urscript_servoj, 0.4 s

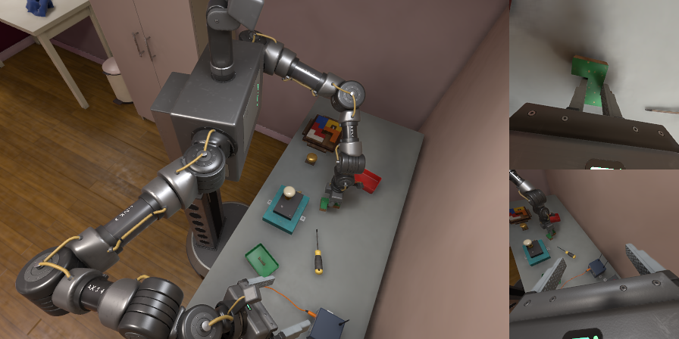R joints 85 123 -64 124 -46 37 -119, 325 -520 507, 71 48 -52, 68 -65 33, 110. L joints 78 -5 -125 73 -54 -1 -10, 489 24 34, 0 0 -100, -1 -100 0, 26. Torso joints 915. Base. Camera 277 -649 1173, -11 55 -83, 98 22 2
servoj([1.4866, 2.1494, -1.1189, 2.1627, -0.8006, 0.6441, -2.0696]) # right
rq_move(0) # right
servoj([1.3672, -0.0812, -2.1902, 1.2683, -0.9417, -0.0254, -0.1765]) # left
rq_move(194) # left
set_torso([0.915])
set_base([0.000, 0.000, 0.0000])

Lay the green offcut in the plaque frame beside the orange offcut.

servoj([1.4872, 2.1504, -1.1182, 2.1647, -0.8005, 0.6438, -2.0685]) # right
servoj([1.4396, -0.0327, -2.1387, 1.3943, -0.9964, -0.0341, -0.1024]) # left
rq_move(222) # left
set_base([0.000, 0.000, 0.0002])
